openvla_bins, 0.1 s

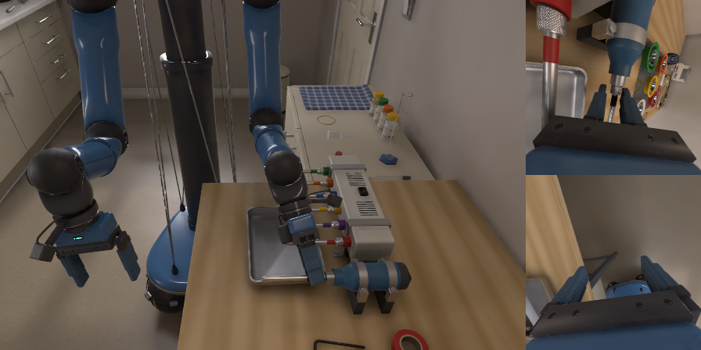R -293 188 662, 16 87 47, -99 14 9, 94. L 103 200 694, 28 96 -10, 4 -11 -99, 27. Camera 1520, 1 -78 -62

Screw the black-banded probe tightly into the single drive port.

128 128 128 128 128 128 255 128 128 128 128 128 128 72
